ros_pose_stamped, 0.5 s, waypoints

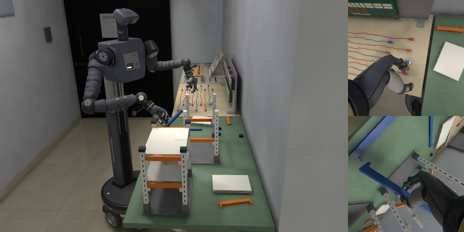R 560 -152 178, 87 -20 -46, -9 83 -54, 15, tips 15 30 124, 23 60 125, 6 60 125, -10 42 56, -22 42 50. L 235 480 190, 10 -57 -82, -24 -81 53, 40, tips 15 -19 125, 24 -74 126, 6 -75 125, -10 -40 66, -22 -39 60. Base. Camera 1776 -1383 903, -64 68 -36, 74 67 -4
right_pose: {position: {x: 0.5602, y: -0.1518, z: 0.1779}, orientation: {x: -0.181, y: 0.834, z: -0.223, w: 0.472}}
right_gripper: {position: 0.0150}
right_thumb: {thumb_x: 0.0150, thumb_y: 0.0301, thumb_z: 0.1241}
right_index: {index_x: 0.0233, index_y: 0.0601, index_z: 0.1254}
right_middle: {middle_x: 0.0064, middle_y: 0.0601, middle_z: 0.1252}
right_ring: {ring_x: -0.0100, ring_y: 0.0424, ring_z: 0.0559}
right_little: {little_x: -0.0220, little_y: 0.0420, little_z: 0.0505}
left_pose: {position: {x: 0.2345, y: 0.4796, z: 0.1897}, orientation: {x: 0.948, y: -0.103, z: 0.083, w: 0.291}}
left_gripper: {position: 0.0402}
left_thumb: {thumb_x: 0.0151, thumb_y: -0.0191, thumb_z: 0.1246}
left_index: {index_x: 0.0241, index_y: -0.0741, index_z: 0.1258}
left_middle: {middle_x: 0.0065, middle_y: -0.0745, middle_z: 0.1250}
left_ring: {ring_x: -0.0099, ring_y: -0.0405, ring_z: 0.0661}
left_little: {little_x: -0.0216, little_y: -0.0394, little_z: 0.0599}
base: {forward: 0.0000, left: 0.0000, turn_left: 0.000}

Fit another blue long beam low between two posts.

right_pose: {position: {x: 0.5664, y: -0.1443, z: 0.1834}, orientation: {x: -0.322, y: 0.735, z: -0.260, w: 0.537}}
right_gripper: {position: 0.0004}
right_thumb: {thumb_x: 0.0170, thumb_y: 0.0467, thumb_z: 0.1191}
right_index: {index_x: 0.0226, index_y: 0.0521, index_z: 0.1231}
right_middle: {middle_x: 0.0059, middle_y: 0.0522, middle_z: 0.1219}
right_ring: {ring_x: -0.0104, ring_y: 0.0418, ring_z: 0.0567}
right_little: {little_x: -0.0213, little_y: 0.0411, little_z: 0.0509}
left_gripper: {position: 0.0403}
left_thumb: {thumb_x: 0.0154, thumb_y: -0.0188, thumb_z: 0.1239}
left_middle: {middle_x: 0.0064, middle_y: -0.0747, middle_z: 0.1251}
left_ring: {ring_x: -0.0099, ring_y: -0.0405, ring_z: 0.0662}
left_little: {little_x: -0.0214, little_y: -0.0394, little_z: 0.0600}
